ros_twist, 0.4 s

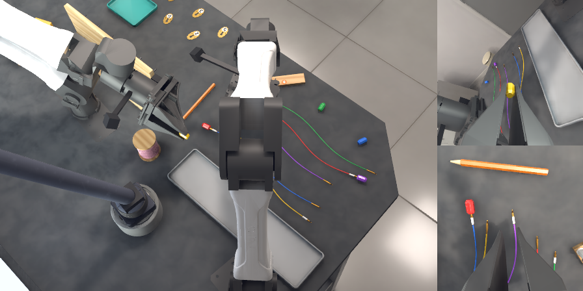R 299 56 48, -9 16 -98, 87 49 0, 18. L 152 15 147, 33 -88 -34, -51 14 -85, 11. Camera -44 -473 1073, 22 40 -89, 77 -64 -9

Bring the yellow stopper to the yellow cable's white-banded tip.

right_twist: {linear: {x: -0.023, y: -0.115, z: 0.061}, angular: {x: -0.08, y: -0.20, z: 1.07}}
right_gripper: {position: 0.018}
left_twist: {linear: {x: 0.000, y: 0.000, z: 0.000}, angular: {x: 0.00, y: 0.00, z: 0.00}}
left_gripper: {position: 0.009}
